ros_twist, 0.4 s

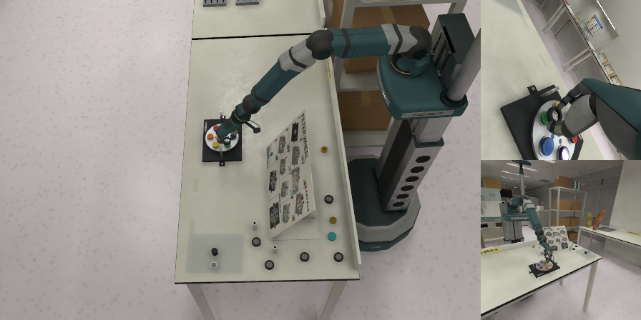R 752 78 972, 5 -15 -99, 95 31 1, 18, tips 15 23 124, 15 69 126, 6 44 66. Base. Camera 649 1154 2565, 3 -52 -85, -100 4 -6

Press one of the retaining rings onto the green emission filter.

twist: {linear: {x: 0.001, y: -0.003, z: -0.023}, angular: {x: 0.00, y: 0.00, z: 0.00}}
gripper: {position: 0.003}
thumb: {thumb_x: 0.000, thumb_y: 0.000, thumb_z: 0.000}
index: {index_x: 0.000, index_y: 0.000, index_z: 0.000}
middle: {middle_x: 0.000, middle_y: 0.000, middle_z: 0.000}
cmd_vel: {linear: {x: 0.000, y: 0.000}, angular: {z: 0.000}}
